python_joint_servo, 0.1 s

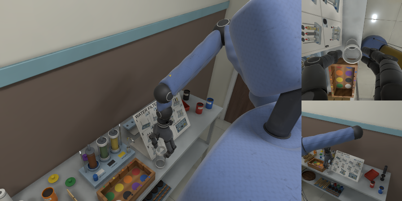R joints 105 32 -124 133 -62 -8 -10, 523 -134 989, 0 0 -100, -96 -27 0, 55, tips 0 -39 176, 15 38 178, -15 39 178. Torso joints 841. Base. Camera -23 325 1822, 67 -47 -58, -56 -83 2
arm.servo_j([1.827, 0.556, -2.167, 2.316, -1.085, -0.143, -0.179])
arm.gripper.move(0.055)
arm.move_thumb(0.000, -0.039, 0.176)
arm.move_index(0.015, 0.038, 0.178)
arm.move_middle(-0.015, 0.039, 0.178)
torso.move(0.841)
base.move(0.000, 0.000, 0.000)

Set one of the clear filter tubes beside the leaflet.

arm.servo_j([1.854, 0.559, -2.147, 2.326, -1.100, -0.108, -0.167])
arm.gripper.move(0.069)
arm.move_thumb(0.000, -0.047, 0.176)
arm.move_index(0.015, 0.045, 0.178)
arm.move_middle(-0.015, 0.045, 0.178)
